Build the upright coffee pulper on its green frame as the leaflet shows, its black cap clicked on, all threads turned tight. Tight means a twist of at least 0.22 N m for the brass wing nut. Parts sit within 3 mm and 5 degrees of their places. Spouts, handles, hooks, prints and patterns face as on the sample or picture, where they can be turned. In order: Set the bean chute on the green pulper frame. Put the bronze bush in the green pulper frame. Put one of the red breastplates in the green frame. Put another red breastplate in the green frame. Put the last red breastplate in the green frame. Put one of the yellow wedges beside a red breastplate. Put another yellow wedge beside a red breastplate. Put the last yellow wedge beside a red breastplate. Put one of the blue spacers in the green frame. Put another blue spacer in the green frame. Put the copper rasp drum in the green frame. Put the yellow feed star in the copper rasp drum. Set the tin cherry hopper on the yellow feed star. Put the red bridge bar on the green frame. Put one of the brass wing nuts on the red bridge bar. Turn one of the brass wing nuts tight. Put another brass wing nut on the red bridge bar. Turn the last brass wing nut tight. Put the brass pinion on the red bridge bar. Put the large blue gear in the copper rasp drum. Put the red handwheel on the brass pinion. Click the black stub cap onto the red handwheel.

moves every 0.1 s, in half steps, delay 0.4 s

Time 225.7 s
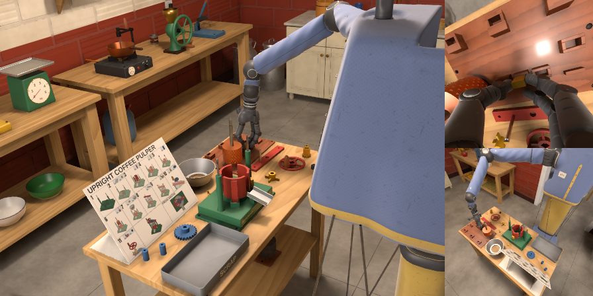C528 R515755727487599490580516558018t500480676i515522678m485519677e613607706

R501480498t500503499i500495499m500499500
R502474496
R500470496
R500472496t500504499
R501482498i500494498m500499500
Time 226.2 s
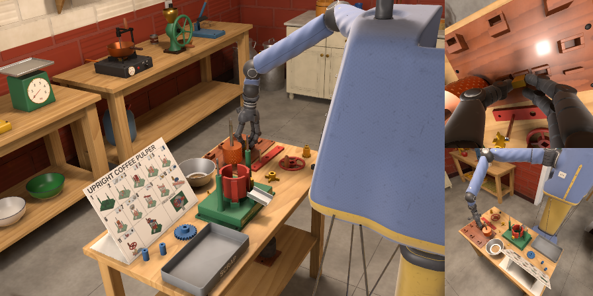C528 R516754728487599490580516558017t500480676i515521678m485518677e613606706

Rt500505499i500493498
Rt500505498m500498499
Ri500492497
R502492496t500506498i500491497m500497499
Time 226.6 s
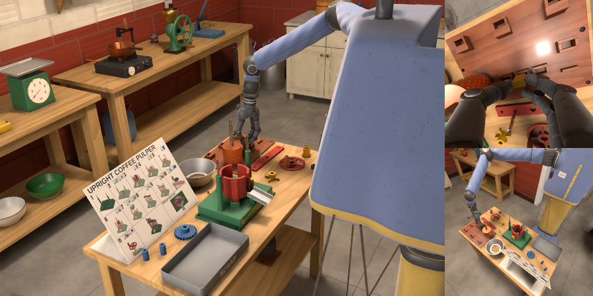C528 R515749727487599491580516558016t500480676i515521679m485517677e615604706

R502480495
R504468491500504500500
R513452475500508500500
R525444454501510498500
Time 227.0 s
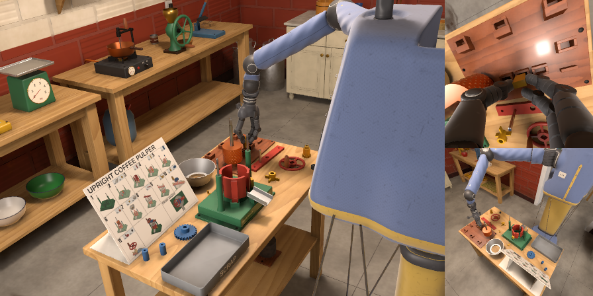C528 R516749728487599490580516558015t500482676i515521679m485516677e615604706

R539442432501514498500
R546448415499518497500
R552456407499518497500
R552462403499520497500
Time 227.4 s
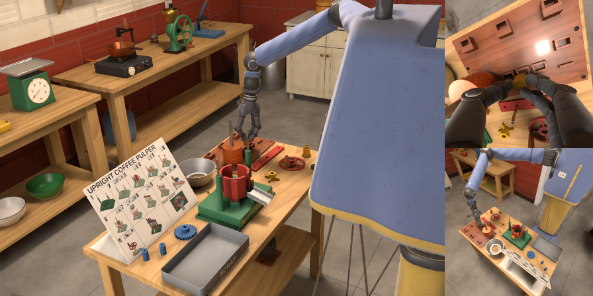C528 R517743726487599491582516556013t500482676i515521679m485513676e619602706

R554468402499522497500
R553470401499522497500
R551472400499522497500
R545472398499522497500
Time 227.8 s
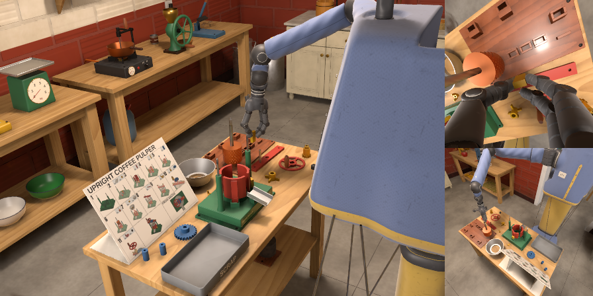C528 R525733710487599493588515546013t500482676i515521679m485513676e634600705

R541472393499524497500
R531472391499524497500
R518470390499524497500e476484505
R505468389499524497500e455480508
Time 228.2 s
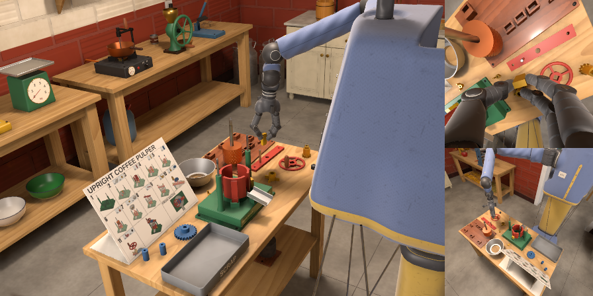C528 R536727689487599496594513531013t500482676i515521679m485513676e646600704

R492468389499524497500e430482511
R483470390499524497500e415488510
R468468394501522498500e393486510
R457468396501524498500e369478505
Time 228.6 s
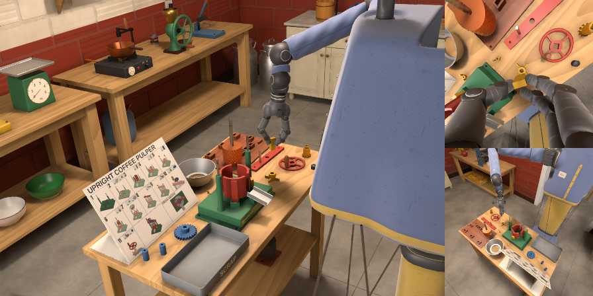C528 R542721667488599498598512514013t500482676i515521679m485513676e647599703

R448470400501524498500e355478497
R438472403500524500500e350478488
R434476407500522500500e349478479
R430476410500522500500e348474468
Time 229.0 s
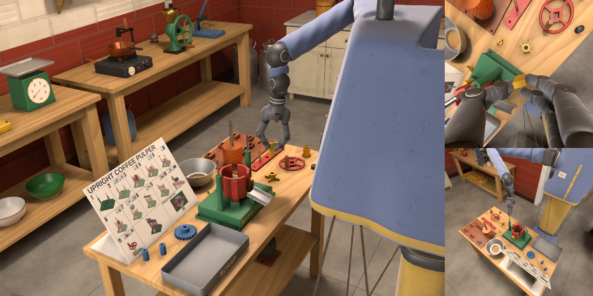C528 R539715645489599501599511497013t500482676i515521679m485513676e628595706

R428488411500522500500e348486457
R426496415500520500500e360494451
R425508423500518500500
R427526433500518500500e386516447
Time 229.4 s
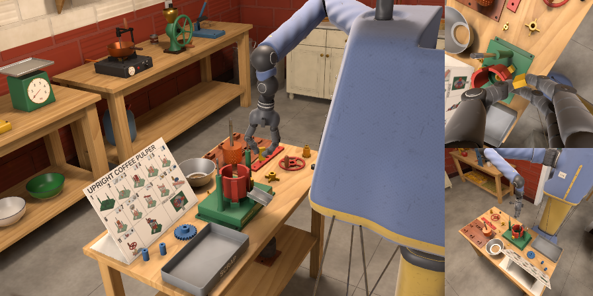C528 R526710626490599504597511480013t500482676i515521679m485513676e595590704

R438542453499514502500e412502452
R452548470501512503500e434498462
R473542488
R487532494499504502500
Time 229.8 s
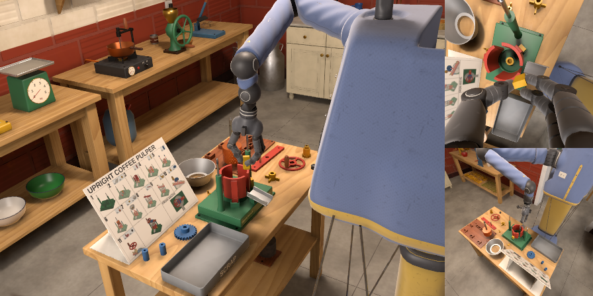C528 R510709609491599506593510466013t500482676i515521679m485513676e562587694

R498520499
R500508500
hold
R500498496
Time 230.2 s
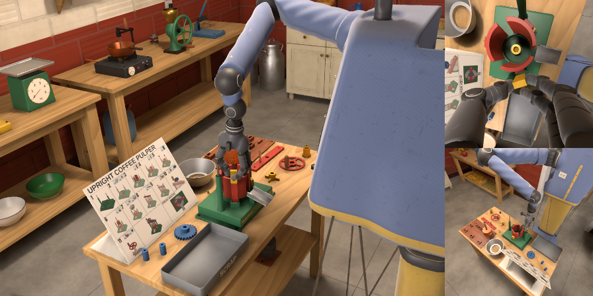C528 R499719602491599507590511458013t500482676i515521679m485513676e545588685

hold
hold
R501498498
hold
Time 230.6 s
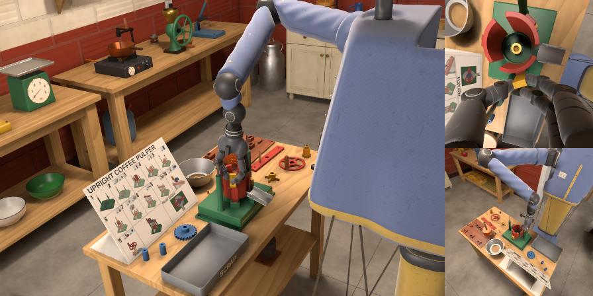C528 R499722603491599507590511457013t500482676i515521679m485513676e545591685

hold
R502498496502500501500
hold
hold
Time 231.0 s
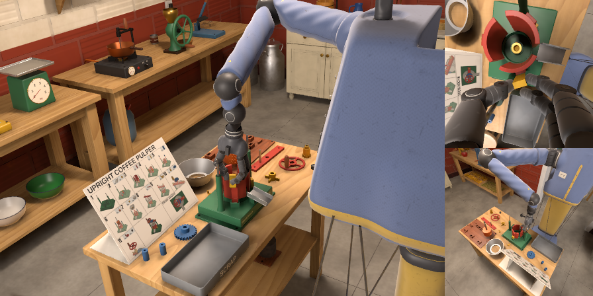C528 R499722602491599507590511457013t500482676i515521679m485513676e545591685

R501506498
R503518499501500498500
R503534499499502497500
R503542499
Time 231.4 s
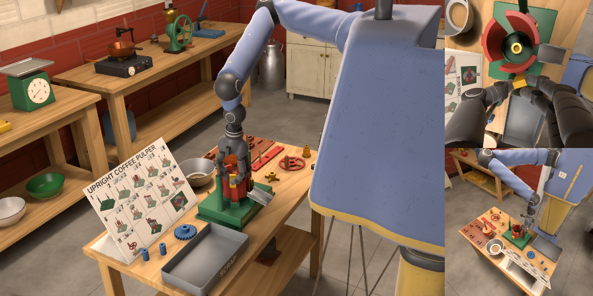C528 R499723602491599507590512457013t500482676i515521679m485513676e545592685

R503546499501502498500e496534498
R501542498e493528497
R501534498
R501524498
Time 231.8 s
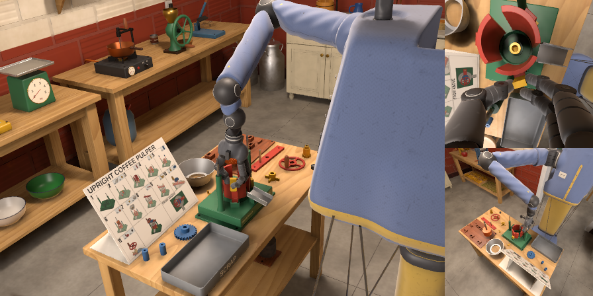C528 R499728603492599507589510456013t500482676i515521679m485513676e544595685

R503520497
R502512496
R502506496
R500502496
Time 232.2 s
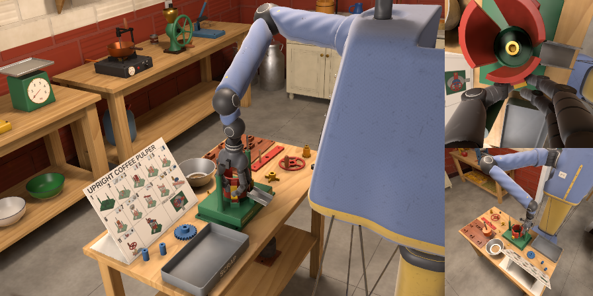C528 R499737603493599507589510456013t500482676i515521679m485513676e543601684

R499500497
R501498498
hold
hold
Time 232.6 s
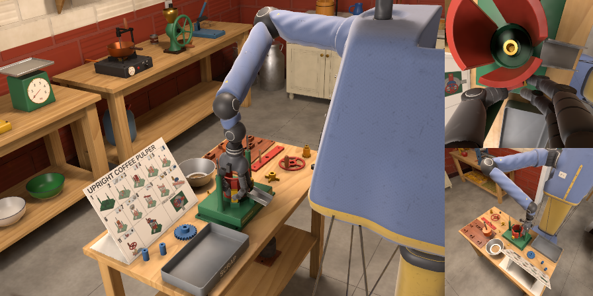C528 R499740603493599507589510456013t500482676i515521679m485513676e542604684

R502498496t500507497i500487495m500498499
R502500496t500509497i500488496m500496499
Rt500503499i500496499m500499500
Rt500499500i500501500m500502500
R501498498t500497500i500502500m500505501
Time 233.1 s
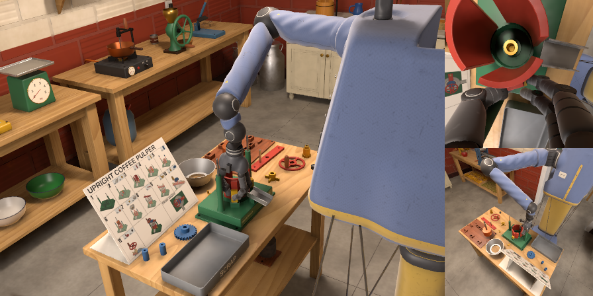C528 R499740603493599507589510456013t500482676i515521679m485513676e543604684

Rt500496500i500503500m500506501
Rt500495500i500504500m500506501
Rt500491500i500508499m500511501
Ri500505499m500511501
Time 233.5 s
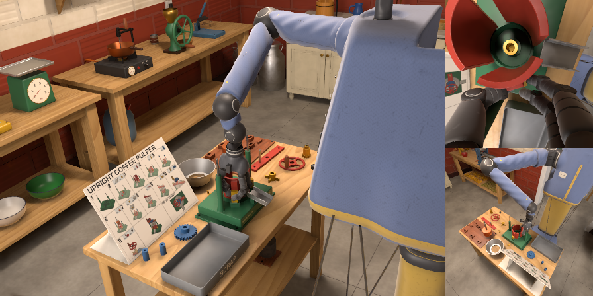C528 R499740603493599507589510456013t500482676i515522679m485512676e542604684

Ri500502499
Rt500498501m500505501
hold
hold
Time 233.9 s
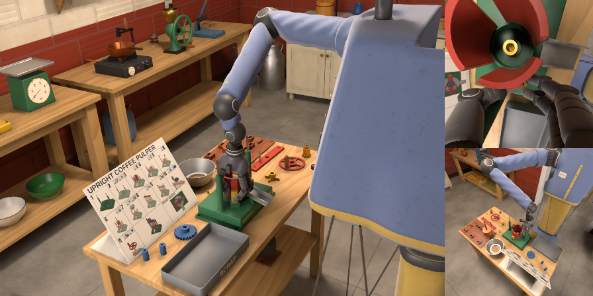C528 R499740603493599507589510456022t500477676i515525679m485518677e543605684

R500494496
R502476496
R504452495
R509426491
R512408488e509434504
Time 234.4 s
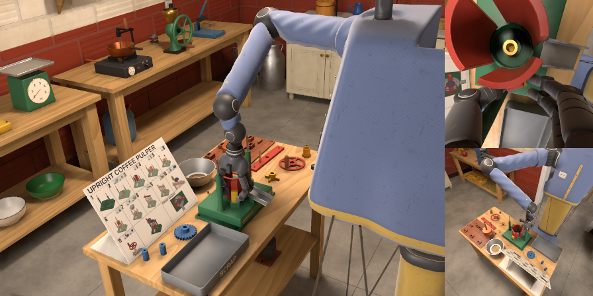C528 R499740603493599507589510456035t500470677i515529678m485528678e543605684

R514398489501494498500e515420506
R512398492499482497500e526424509
R509412495498464495500
R507436499496446494500
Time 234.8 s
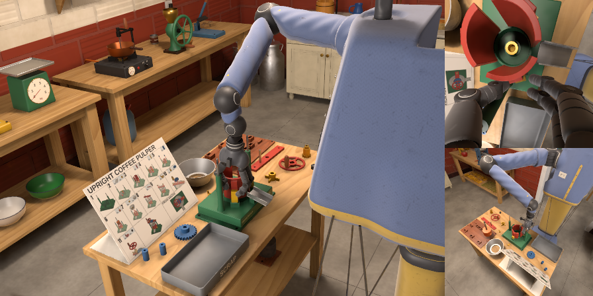C528 R500732602492599507589510456035t500470677i515529678m485528678e543599685

R504446502496436494500
R504452502496434494500e540468518
R502456501497434497500e538472517
R499456502496434498500e542476519
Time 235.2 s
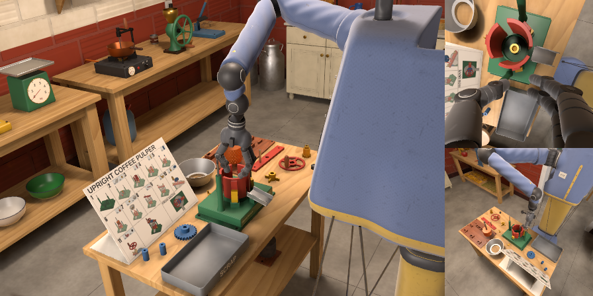C528 R503712601493600506594509468035t500470677i515529678m485528678e547583686

R499458506495434498500e548480521
R497460512494436499500e550480520
R496468518495434502500
R493476521495434502500
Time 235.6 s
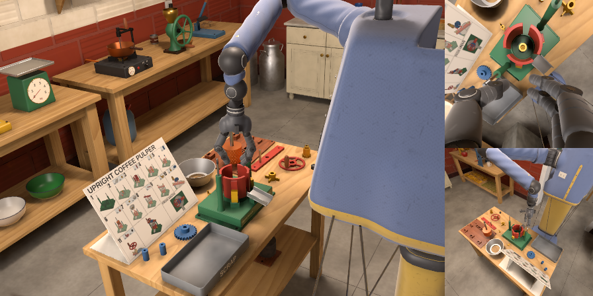C528 R503703601495600500599505509035t500470677i515529678m485528678e555576689

R494502519495434502500
R494524515494434504500e528522517
R496540509494434504500e520526515
R497542507493434506500
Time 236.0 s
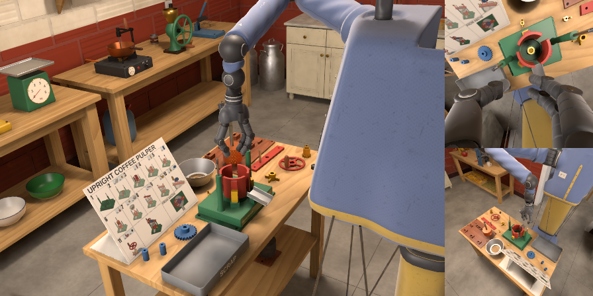C528 R503694604496600494581507558035t500470677i515529678m485528678e564572692

R498548504492436508500
R501556503494440508500
R501578503498462505500e497550507
R499596502498484504500e487560501
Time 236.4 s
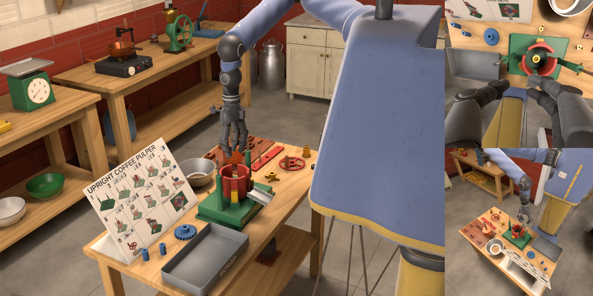C528 R501697608498599488550511586035t500470677i515529678m485528678e568575695

R500594500
R501578498
R503560497
R503540499
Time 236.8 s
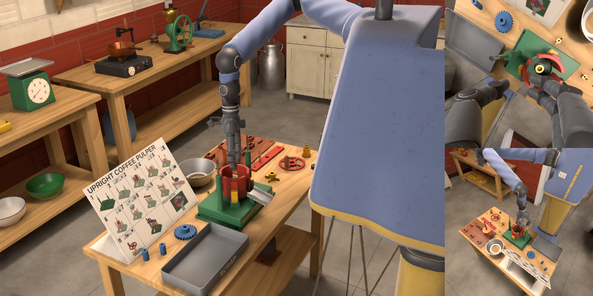C528 R501711609500599483506517598035t500470677i515529678m485528678e568583696

R502520496
R500508496
hold
R501498498
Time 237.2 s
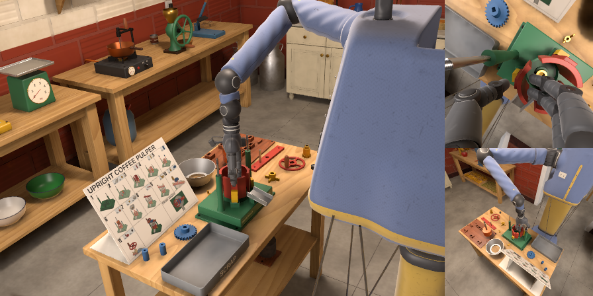C528 R501729609500598482505518598035t500470677i515529678m485528678e565595696

hold
hold
R502504501
R500510504
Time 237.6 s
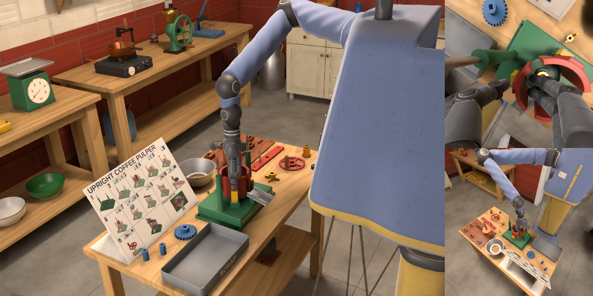C528 R501732609499598482505518598035t500470677i515529678m485528678e565597696

R500514504498500499500
R500516504
R502516505
R500514504
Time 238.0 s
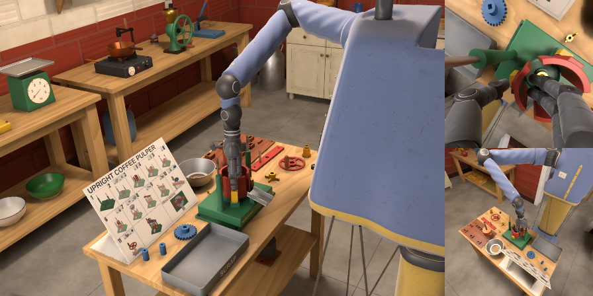C528 R501732610499598482505518598035t500470677i515529678m485528678e565597696

R501516503
R501522503e495510498
R501528503t500501500
R500532504
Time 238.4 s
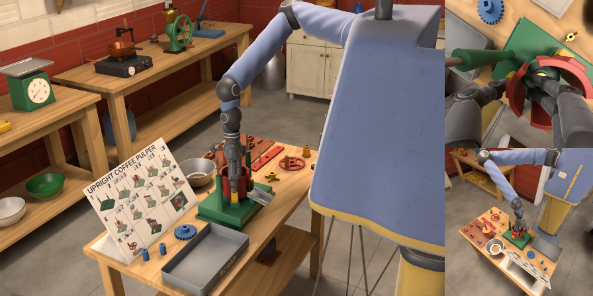C528 R501736611500598481505519598036t500470677i515529678m485528678e566600696

R503532503t500503500
R503532503
R503528503t500505500
R503522503
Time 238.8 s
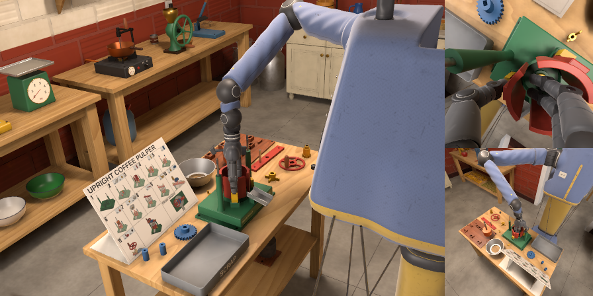C528 R501738611499598480505520598038t500468676i515529678m485528678e567600697

R503522503t500506501
Rt500507501
R504522502
Rt500508501
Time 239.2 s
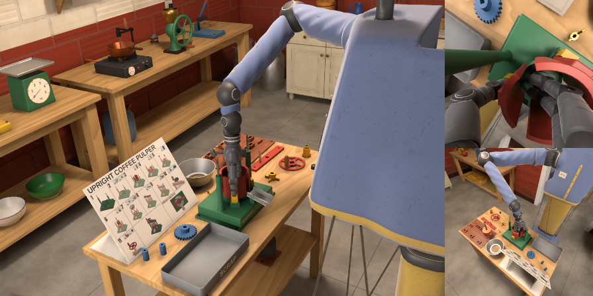C528 R501741612499598478505522598039t500467676i515529678m485528678e567602697

R504522502t500508501
R503514499t500509501
R503504497
R502496495t500509500
R501488492
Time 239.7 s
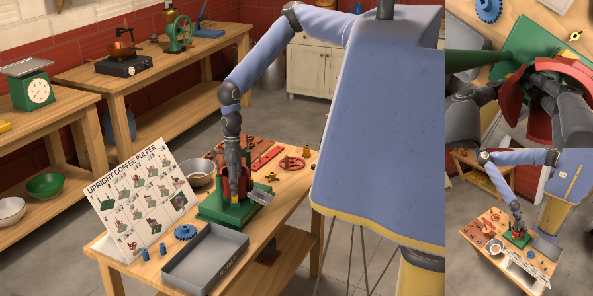C528 R501740612499597478504522597038t500467676i515529678m485528678e568603697

R503476488
R503466488t500505498
R502472490
Rt500501498
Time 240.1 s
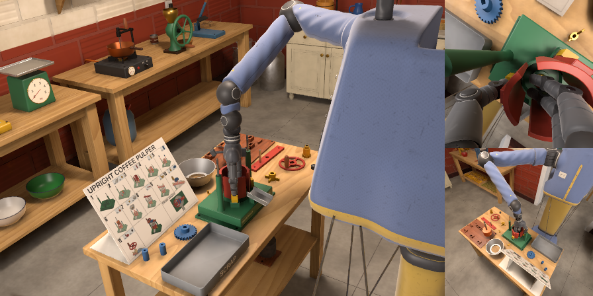C528 R501739611499598479505521598035t500471678i515529678m485528678e567602697

Rt500499499
Rt500497499
Rt500496500
R501498498t500495501
